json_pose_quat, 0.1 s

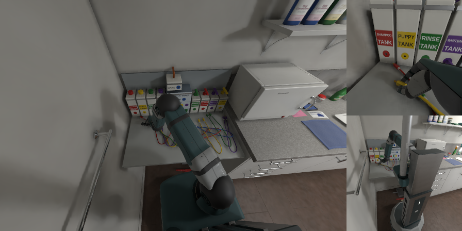R 636 294 866, 18 59 -79, 97 -25 3, 2, tips 15 36 124, 15 62 125, 7 44 65. Base. Head -10 49. Camera 17 160 1661, 64 -11 -76, -17 -99 0
{"arm": {"position": [0.636, 0.294, 0.866], "rotation": [0.187, -0.745, -0.583, -0.264], "gripper": 0.002, "thumb": [0.015, 0.036, 0.124], "index": [0.015, 0.062, 0.125], "middle": [0.007, 0.044, 0.065]}, "base": [0.000, 0.000, 0.000], "head": [-0.169, 0.861]}

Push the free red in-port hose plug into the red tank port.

{"arm": {"position": [0.635, 0.294, 0.867], "rotation": [0.186, -0.745, -0.583, -0.264], "gripper": 0.000, "thumb": [0.018, 0.063, 0.112], "index": [0.021, 0.034, 0.112], "middle": [0.007, 0.045, 0.063]}, "head": [-0.171, 0.861]}
